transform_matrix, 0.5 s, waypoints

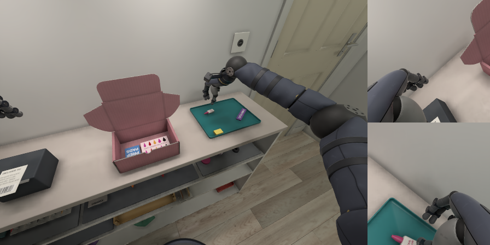R 701 -180 889, 0 -1 -100, 94 34 0, 32, tips 15 24 124, 24 70 126, 6 71 126, -10 40 66, -22 39 59. L 365 369 1064, 0 0 -100, -98 -17 0, 96, tips 15 12 123, 21 -106 124, 4 -106 125, -13 -107 122, -28 -104 102. Base. Head -5 43. Camera 133 -6 1273, 73 -6 -68, -8 -100 0
right matrix: -0.340 0.941 0.002 0.701 0.941 0.340 -0.007 -0.180 -0.007 0.000 -1.000 0.889; gripper: 0.032; thumb: 0.015 0.024 0.124; index: 0.024 0.070 0.126; middle: 0.006 0.071 0.126; ring: -0.010 0.040 0.066; little: -0.022 0.039 0.059
left matrix: 0.173 -0.985 0.000 0.365 -0.985 -0.173 -0.004 0.369 0.004 0.000 -1.000 1.064; gripper: 0.096; thumb: 0.015 0.012 0.123; index: 0.021 -0.106 0.124; middle: 0.004 -0.106 0.125; ring: -0.013 -0.107 0.122; little: -0.028 -0.104 0.102
base: 0.000 0.000 0.000
head: -0.079 0.746

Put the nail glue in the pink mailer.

right matrix: -0.412 0.911 0.002 0.680 0.911 0.412 -0.006 -0.186 -0.007 0.000 -1.000 0.880; gripper: 0.036; thumb: 0.015 0.021 0.124; index: 0.024 0.072 0.126; middle: 0.006 0.073 0.126; little: -0.021 0.039 0.060
left matrix: 0.173 -0.985 0.001 0.365 -0.985 -0.173 -0.003 0.369 0.003 0.000 -1.000 1.064
base: 0.000 0.000 0.001
